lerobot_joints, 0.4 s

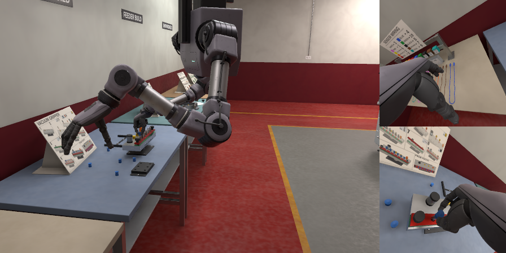R joints -43 31 119 -16 -66 86, 232 -458 142, 0 -1 -100, 55 -84 0, 4, tips 15 34 123, 22 61 125, 5 45 63, -12 43 56, -28 40 51. L joints 10 30 120 26 -90 14, 498 375 336, 0 0 -100, -100 0 0, 96, tips 15 12 123, 26 -105 124, 5 -106 125, -16 -106 122, -40 -102 103. Torso joints 689. Base. Camera 480 1292 615, -29 -93 -24, -96 29 1
{"right_j1.pos": -43.4, "right_j2.pos": 30.5, "right_j3.pos": 119.4, "right_j4.pos": -16.4, "right_j5.pos": -65.9, "right_j6.pos": 86.2, "right_grip.pos": 4, "right_thumb_x.pos": 14.6, "right_thumb_y.pos": 34.2, "right_thumb_z.pos": 123.2, "right_index_x.pos": 21.7, "right_index_y.pos": 60.6, "right_index_z.pos": 124.5, "right_middle_x.pos": 5.0, "right_middle_y.pos": 45.2, "right_middle_z.pos": 62.9, "right_ring_x.pos": -11.8, "right_ring_y.pos": 43.0, "right_ring_z.pos": 55.7, "right_little_x.pos": -27.7, "right_little_y.pos": 39.8, "right_little_z.pos": 51.3, "left_j1.pos": 10.1, "left_j2.pos": 29.6, "left_j3.pos": 120.0, "left_j4.pos": 26.1, "left_j5.pos": -89.7, "left_j6.pos": 14.3, "left_grip.pos": 100, "left_thumb_x.pos": 15.0, "left_thumb_y.pos": 12.0, "left_thumb_z.pos": 123.1, "left_index_x.pos": 25.9, "left_index_y.pos": -105.5, "left_index_z.pos": 124.4, "left_middle_x.pos": 5.0, "left_middle_y.pos": -106.2, "left_middle_z.pos": 125.3, "left_ring_x.pos": -16.1, "left_ring_y.pos": -106.3, "left_ring_z.pos": 121.7, "left_little_x.pos": -39.7, "left_little_y.pos": -102.0, "left_little_z.pos": 103.2, "t1.pos": 689.2, "forward.pos": 0.0, "left.pos": 0.0, "turn_left.pos": 0.0}

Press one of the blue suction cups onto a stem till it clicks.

{"right_j1.pos": -42.9, "right_j2.pos": 29.6, "right_j3.pos": 118.4, "right_j4.pos": -16.8, "right_j5.pos": -65.2, "right_j6.pos": 85.7, "right_grip.pos": 0, "right_thumb_x.pos": 17.8, "right_thumb_y.pos": 46.4, "right_thumb_z.pos": 119.1, "right_index_x.pos": 20.8, "right_index_y.pos": 48.1, "right_index_z.pos": 120.0, "right_middle_x.pos": 5.0, "right_middle_y.pos": 45.3, "right_middle_z.pos": 63.0, "right_ring_x.pos": -11.7, "right_ring_y.pos": 43.0, "right_ring_z.pos": 55.7, "right_little_x.pos": -27.5, "right_little_y.pos": 39.9, "right_little_z.pos": 51.2, "left_j1.pos": 10.1, "left_j2.pos": 29.7, "left_j3.pos": 120.0, "left_j4.pos": 26.2, "left_j5.pos": -89.7, "left_j6.pos": 14.3, "left_grip.pos": 100, "left_thumb_x.pos": 15.0, "left_thumb_y.pos": 11.9, "left_thumb_z.pos": 123.1, "left_index_x.pos": 25.9, "left_index_y.pos": -105.4, "left_index_z.pos": 124.4, "left_middle_x.pos": 5.0, "left_middle_y.pos": -106.2, "left_middle_z.pos": 125.3, "left_ring_x.pos": -16.1, "left_ring_y.pos": -106.3, "left_ring_z.pos": 121.7, "left_little_x.pos": -39.7, "left_little_y.pos": -102.0, "left_little_z.pos": 103.2, "t1.pos": 689.1, "forward.pos": 0.0, "left.pos": 0.0, "turn_left.pos": 0.0}
